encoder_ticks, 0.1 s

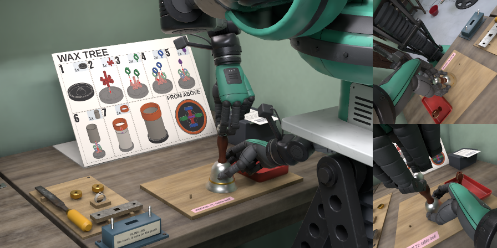R joints -13 -2 -15 90 -19 -17 80, 452 -42 50, 46 64 -61, 82 -57 1, 42, tips 17 18 124, 24 73 125, 7 76 125, -10 43 56, -22 42 51. L joints 73 -6 -96 44 93 -94 -145, 453 -40 154, 24 -6 -97, 93 -27 25, 14, tips 19 -32 124, 24 -62 125, 6 -60 125, -10 -43 56, -22 -42 51. Torso joints 461. Base. Camera -596 724 602, 80 -51 -32, -54 -84 0
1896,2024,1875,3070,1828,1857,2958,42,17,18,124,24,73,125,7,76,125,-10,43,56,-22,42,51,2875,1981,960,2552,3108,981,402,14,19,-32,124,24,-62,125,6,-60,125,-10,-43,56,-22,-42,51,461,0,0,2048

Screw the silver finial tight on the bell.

1901,2027,1874,3059,1831,1857,2958,26,14,49,115,22,60,122,6,60,121,-10,43,56,-21,41,51,2880,1970,945,2560,3070,957,281,0,16,-62,110,21,-46,119,5,-45,117,-10,-43,56,-21,-41,51,461,0,0,2048
